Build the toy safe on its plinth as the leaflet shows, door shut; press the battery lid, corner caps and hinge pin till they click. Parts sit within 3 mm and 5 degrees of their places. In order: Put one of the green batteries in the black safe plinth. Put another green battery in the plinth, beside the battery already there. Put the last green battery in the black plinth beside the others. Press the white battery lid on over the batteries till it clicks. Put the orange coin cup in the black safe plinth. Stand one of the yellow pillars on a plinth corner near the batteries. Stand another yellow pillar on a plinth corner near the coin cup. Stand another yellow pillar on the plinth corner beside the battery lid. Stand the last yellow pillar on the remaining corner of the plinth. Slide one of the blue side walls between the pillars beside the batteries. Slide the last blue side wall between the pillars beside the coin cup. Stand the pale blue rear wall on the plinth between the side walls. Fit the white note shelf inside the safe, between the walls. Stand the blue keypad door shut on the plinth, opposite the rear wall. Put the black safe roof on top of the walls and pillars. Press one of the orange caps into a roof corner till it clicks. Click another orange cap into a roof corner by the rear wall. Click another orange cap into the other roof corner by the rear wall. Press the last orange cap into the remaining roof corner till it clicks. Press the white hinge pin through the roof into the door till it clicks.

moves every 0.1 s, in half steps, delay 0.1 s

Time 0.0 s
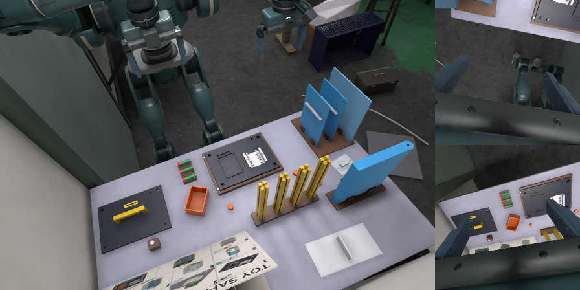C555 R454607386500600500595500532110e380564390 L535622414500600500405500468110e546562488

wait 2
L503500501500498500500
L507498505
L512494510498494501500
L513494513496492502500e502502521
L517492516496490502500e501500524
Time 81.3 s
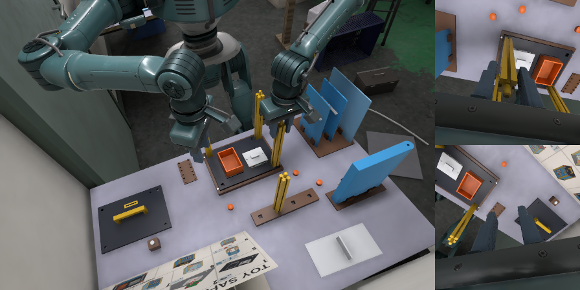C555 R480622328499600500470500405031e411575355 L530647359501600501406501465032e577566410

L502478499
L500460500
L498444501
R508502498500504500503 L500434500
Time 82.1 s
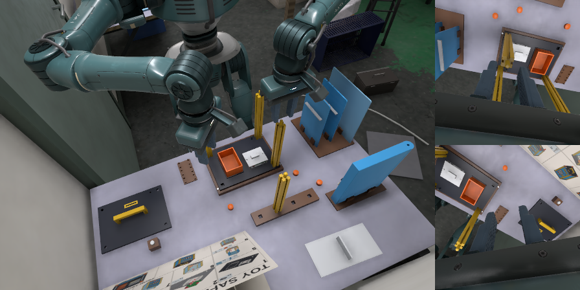C555 R487623327499600500457500410034e420575354 L530629359501600501406501465032e579557414

R607520481499558498500 L540516538
R610520482499560498500 L555532555
R610520482500560500500 L562538565
R603520482498556501500 L561538563
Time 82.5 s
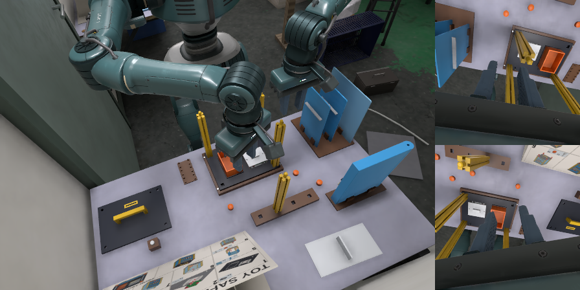C555 R509628323500600500424500435034e446577357 L539633368500600500407501465032e589559424

R587520485497548499500 L553534552498500501500e543510554
R563520488497536499500 L537532537
R535522494499522498500 L520528521
R514520497 L509522509
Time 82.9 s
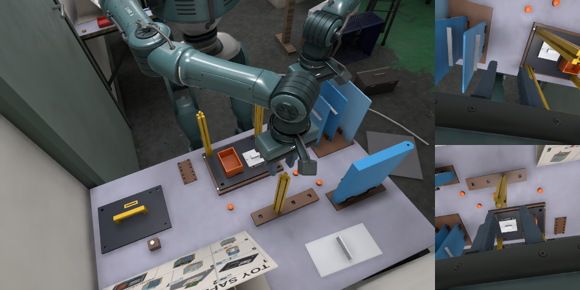C555 R525632321499600500407499462034e466578366 L549640378500600499406500465032e596561433

R503512496
R501502497498500501500
L501500502
hold
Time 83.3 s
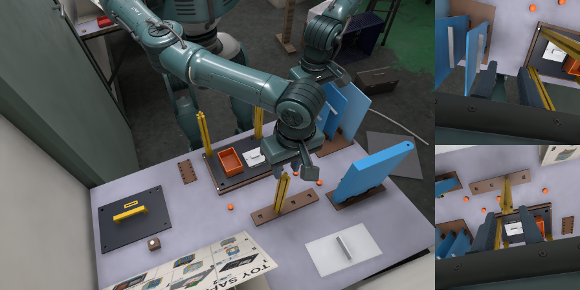C555 R526634320499600499407499464034e467579367 L549642379500600500406500465032e596562433

hold
hold
R502510499501500497500
R503522501
R500536500501498497500
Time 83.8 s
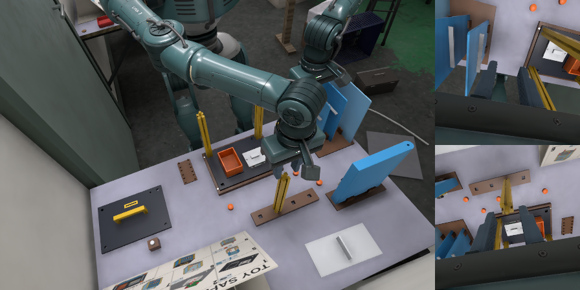C555 R526635320500600499407500464034e467580367 L550642379500600500406500465032e596562433

R500544500
R500546500500500500500
R500544500
R502536499
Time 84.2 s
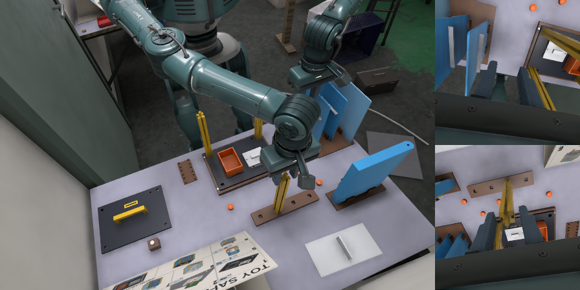C555 R526644320501600500407501463034e468584368 L550642379500600500406500465032e596562433

R500528500
R500516500
hold
hold
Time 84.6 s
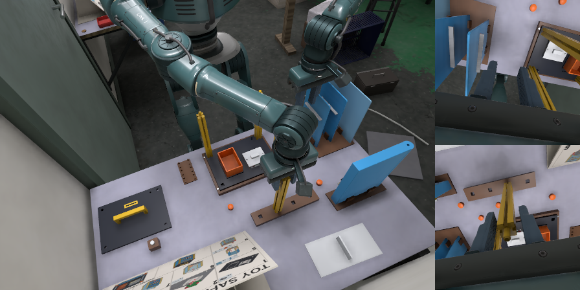C555 R526649320501600500407501464034e469586369 L550642379500600500406500465032e596562433

R500500500500500500465
hold
hold
hold
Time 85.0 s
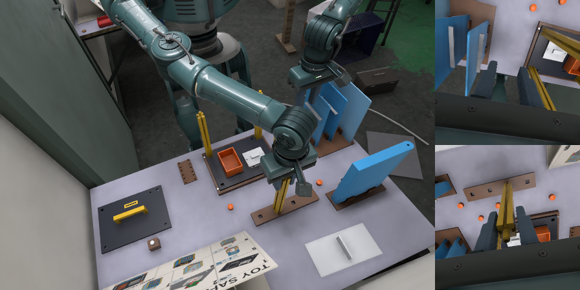C555 R526649320501600500407501464020e469586369 L550642379500600500406500465032e596562433

hold
hold
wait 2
R501484502
R501470502
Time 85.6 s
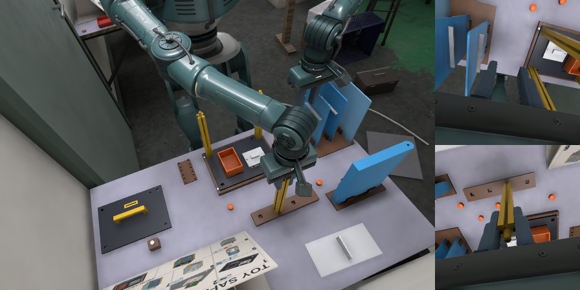C555 R526648320500600499407500463019e468586368 L550642379500600500406500465032e596562433

R493466504
R482474509
R462484517
R446490527
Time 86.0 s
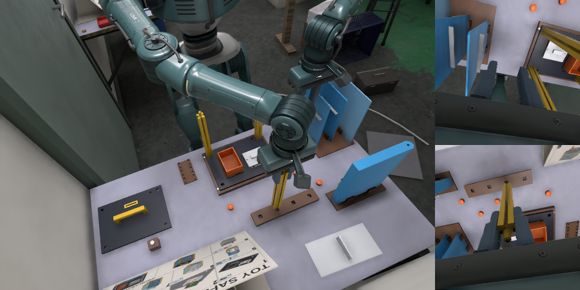C555 R523643322501600499407500463019e458584362 L550642379500600500406500465032e596562433

R434492533
R419492543
R405492551501500502500
R396492555
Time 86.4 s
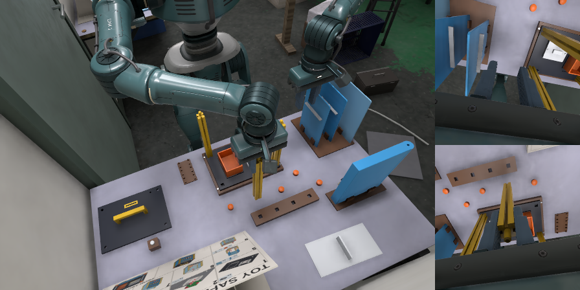C555 R506641331501600499407501464019e434583355 L550642379500600500406500465032e596562433

R401494552
R415496545
R434500533
R461510520
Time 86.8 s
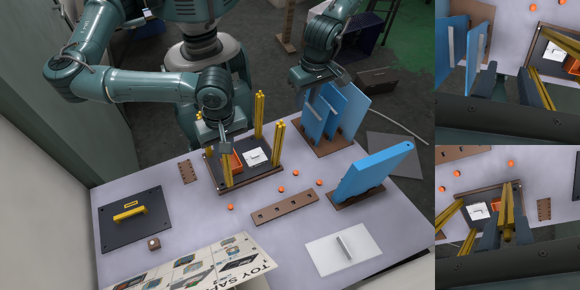C555 R488640341501600499407501464019e414583355 L549642379500600500406500465032e596562433

R482518509501500502500
R495514503
hold
hold
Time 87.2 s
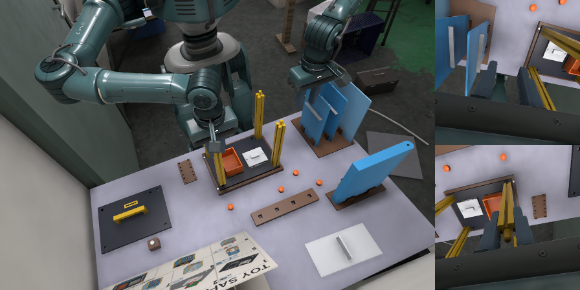C555 R486643342500600500407500464019e412584355 L550642379500600500406500465032e596562433

hold
R500500500
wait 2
R501502502500502500500
R501504502
R501508502500502500500
R500510500
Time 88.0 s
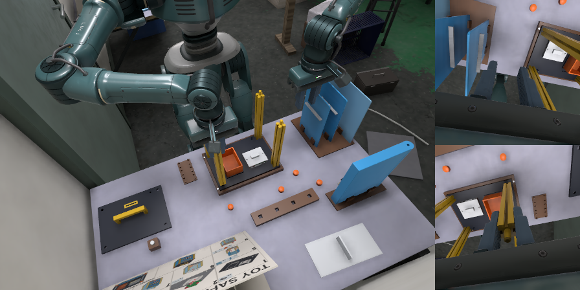C555 R486643342500600500406500465019e412585355 L550642379500600500406500465032e596562433

R500512500
R500514500
R500516500
R500516500
